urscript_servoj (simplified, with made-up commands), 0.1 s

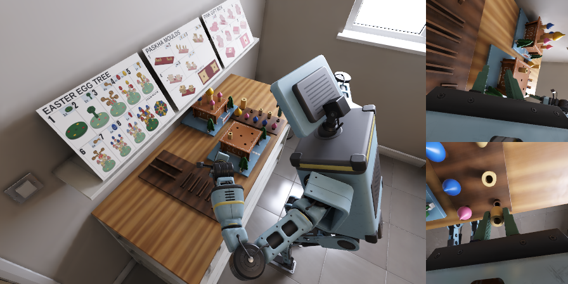R joints 131 82 -99 124 -86 92 -138, 391 -392 924, -1 1 -100, 1 -100 -1, 25. L joints 116 72 -77 125 91 -50 66, 510 219 1022, 50 -56 -66, 1 -75 66, 33. Torso joints 379. Base. Camera 180 771 1858, 36 -57 -74, -86 -51 -1
right: servoj([2.2912, 1.4301, -1.7250, 2.1686, -1.5048, 1.6000, -2.4173])
right: rq_move(198)
left: servoj([2.0228, 1.2588, -1.3409, 2.1756, 1.5844, -0.8747, 1.1584])
left: rq_move(179)
set_torso([0.379])
set_base([0.000, 0.000, 0.0000])

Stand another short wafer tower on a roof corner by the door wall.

right: servoj([2.4337, 1.3937, -1.7574, 2.1606, -1.4193, 1.6713, -2.3857])
right: rq_move(200)
left: servoj([2.0222, 1.2585, -1.3357, 2.1752, 1.5861, -0.8779, 1.1582])
set_torso([0.378])
